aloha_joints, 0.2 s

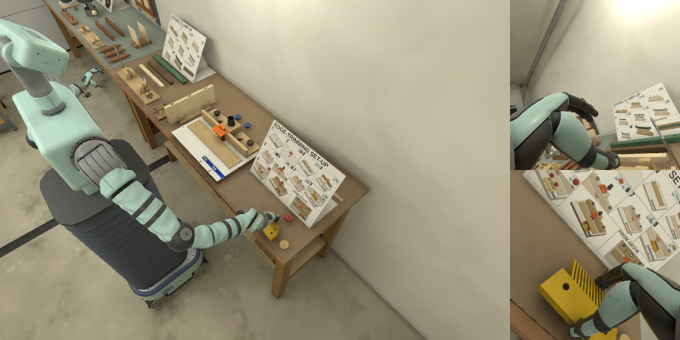R joints 11 53 -26 63 73 -32 2, 434 -507 32, 0 0 -100, 100 -3 0, 62, tips 14 3 106, 17 78 107, 3 77 106. L joints -30 18 46 106 102 -23 -35, 253 618 253, 78 14 -61, -46 -54 -71, 60, tips 12 -3 104, 18 -76 105, 4 -76 105. Torso joints 407. Base. Camera 20 -912 1182, 39 46 -80, 76 -65 0
[-0.519, 0.311, 0.799, 1.843, 1.777, -0.405, -0.606, 0.75, 0.012, -0.003, 0.104, 0.018, -0.076, 0.105, 0.004, -0.076, 0.105, 0.189, 0.922, -0.448, 1.105, 1.269, -0.554, 0.029, 0.77, 0.014, 0.003, 0.106, 0.017, 0.078, 0.107, 0.003, 0.077, 0.106, 0.407, 0.000, 0.000, 0.000]

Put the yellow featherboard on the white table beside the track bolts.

[-0.519, 0.311, 0.800, 1.842, 1.777, -0.406, -0.607, 0.75, 0.013, -0.003, 0.104, 0.018, -0.076, 0.105, 0.003, -0.077, 0.105, 0.166, 0.970, -0.431, 1.213, 1.226, -0.610, 0.141, 0.59, 0.014, 0.034, 0.103, 0.016, 0.062, 0.108, 0.004, 0.061, 0.104, 0.407, 0.000, 0.000, 0.000]
